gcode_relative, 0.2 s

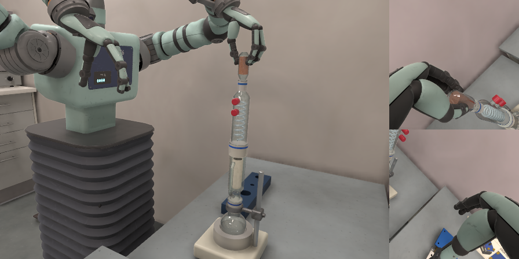R 396 -319 445, 0 0 -100, 100 0 0, 81, tips 13 -10 103, 18 89 104, 3 90 105. L 552 -63 488, 0 0 -100, -100 0 0, 16, tips 13 -25 104, 20 -53 105, 4 -54 105. Base. Camera 774 -661 496, -48 84 -26, 87 50 2

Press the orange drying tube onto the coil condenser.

T2 G91 G1 X-0.1 Y0.1 Z3.4 A0.0 B0.0 C0.0 S1.0
T2 M100 (thumb) 0.8 -1.1 -1.0
